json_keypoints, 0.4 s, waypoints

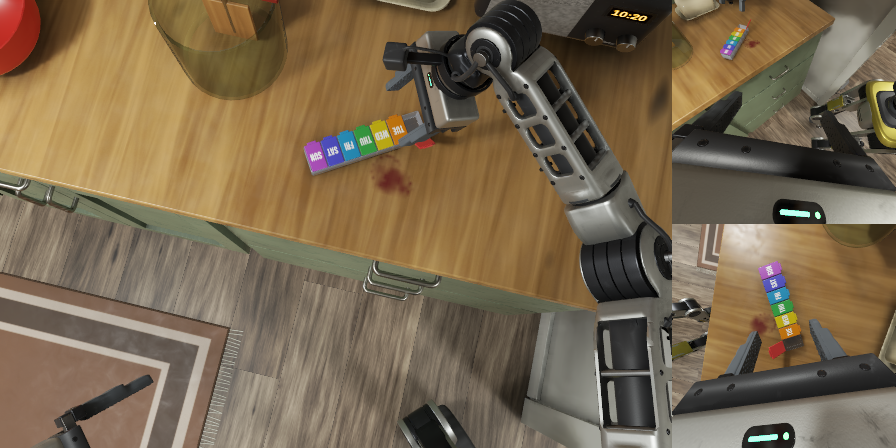R 600 -300 1037, 18 37 -91, 94 -33 5, 68. L 401 137 1155, 1 -78 -63, -99 10 -13, 110. Camera 400 -83 1808, 15 -8 -99, -52 -85 -1
{"right": {"points": [578.3, -344.2, 1146.8, 558.4, -285.3, 1035.1, 641.3, -314.6, 1039.6]}, "left": {"points": [400.5, 230.5, 1230.1, 337.0, 143.3, 1146.5, 465.3, 130.9, 1162.9]}}

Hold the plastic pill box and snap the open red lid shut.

{"right": {"points": [604.9, -334.3, 1109.5, 571.8, -278.6, 999.3, 657.8, -297.2, 999.2]}, "left": {"points": [400.4, 230.5, 1230.1, 336.8, 143.3, 1146.7, 465.1, 130.8, 1163.0]}}
